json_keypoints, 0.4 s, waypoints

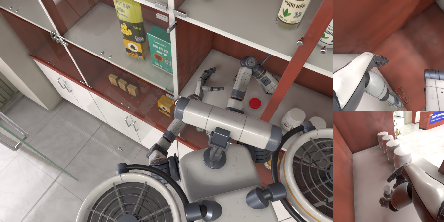R 385 -467 1385, 5 -71 -70, -100 -8 0, 27, tips 15 17 124, 15 76 126, 6 43 75, -10 40 66, -21 39 60. L 500 -180 1400, 8 -99 12, -99 -9 -11, 96, tips 15 12 123, 21 -105 124, 4 -105 125, -13 -106 122, -28 -104 102. Camera -223 168 2466, 49 -5 -87, -21 -98 -6
{"right": {"points": [379.1, -382.0, 1468.9, 409.0, -465.7, 1384.9, 361.6, -469.3, 1385.0], "thumb": [14.8, 17.2, 124.4], "index": [15.2, 76.2, 125.6], "middle": [5.8, 43.1, 74.5], "ring": [-9.8, 40.2, 66.1], "little": [-21.4, 39.4, 60.0]}, "left": {"points": [490.5, -61.7, 1385.2, 442.2, -185.6, 1393.5, 557.0, -175.1, 1406.7], "thumb": [14.5, 11.8, 123.0], "index": [21.5, -105.1, 124.4], "middle": [3.8, -105.4, 125.0], "ring": [-12.9, -106.2, 121.8], "little": [-27.7, -104.0, 102.4]}}

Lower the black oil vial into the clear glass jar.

{"right": {"points": [379.0, -381.8, 1469.2, 403.5, -465.9, 1385.2, 367.0, -468.6, 1385.3], "thumb": [14.8, 25.3, 124.5], "index": [15.3, 68.6, 125.6], "middle": [5.8, 43.1, 74.7], "ring": [-9.9, 40.1, 66.4], "little": [-21.2, 38.9, 59.8]}, "left": {"points": [490.5, -61.6, 1385.3, 442.2, -185.5, 1393.6, 557.0, -175.0, 1406.7], "thumb": [14.7, 11.9, 123.0], "index": [21.5, -105.1, 124.7], "middle": [3.8, -105.6, 124.9], "little": [-27.7, -104.2, 102.5]}}
